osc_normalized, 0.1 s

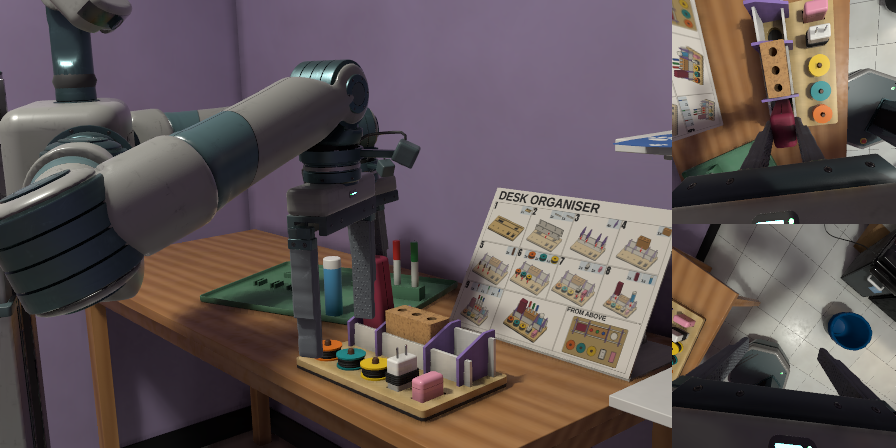R 349 -481 972, 0 0 -100, -63 -78 0, 128. L 533 61 885, 9 -1 -100, -89 -45 -8, 37. Base. Camera 158 -1353 1269, 21 96 -20, 97 -22 -4

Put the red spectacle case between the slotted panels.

[0.000, 0.000, 0.000, 0.000, 0.000, 0.000, -1.00, 0.001, -0.001, -0.016, 0.000, 0.000, 0.000, 0.60, 0.000, 0.000, 0.000]
